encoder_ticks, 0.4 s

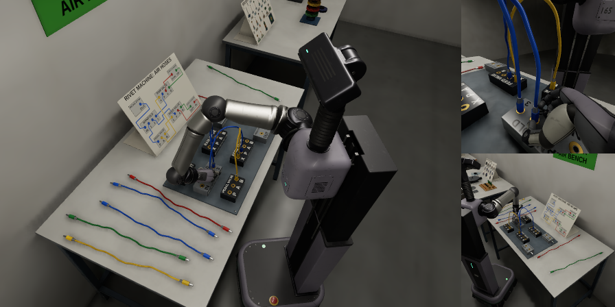R joints 105 13 23 83 -40 -89 -114, 365 -213 56, -21 -68 -71, -96 29 0, 15, tips 14 20 91, 14 59 91, 6 37 62, -8 34 55. Torso joints 825. Base. Camera 408 603 1118, -10 -65 -76, -99 11 4
3241,2191,2313,2989,1593,1032,750,15,14,20,91,14,59,91,6,37,62,-8,34,55,825,0,0,2048

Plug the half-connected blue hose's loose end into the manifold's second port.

3241,2192,2311,2991,1592,1032,749,8,14,25,91,14,54,92,6,37,61,-8,34,55,825,0,0,2048
